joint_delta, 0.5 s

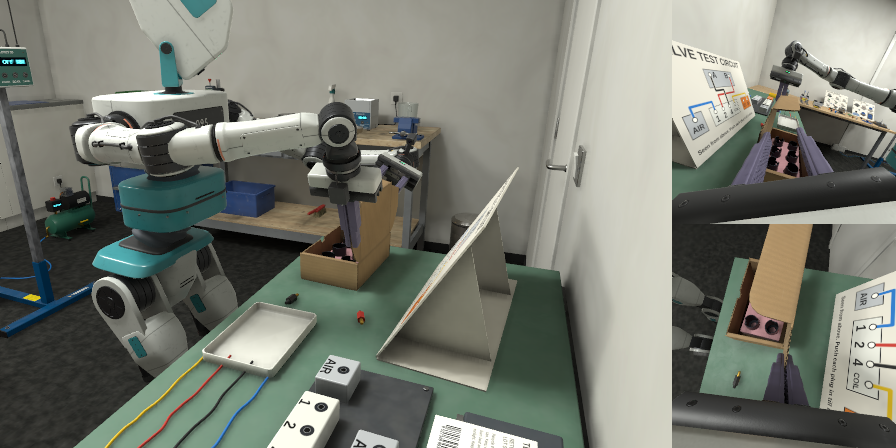R joints 94 24 -83 47 -74 90 -65, 620 -158 135, 0 36 -93, 100 0 0, 2. L joints 61 27 -37 44 -53 90 -59, 597 120 168, -3 -99 -13, -90 -3 43, 46. Torso joints 336. Base. Camera 913 -985 479, -35 87 -33, 93 37 0

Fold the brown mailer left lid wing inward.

R500500500501499499500498 L640500416487390556522500 B500500500
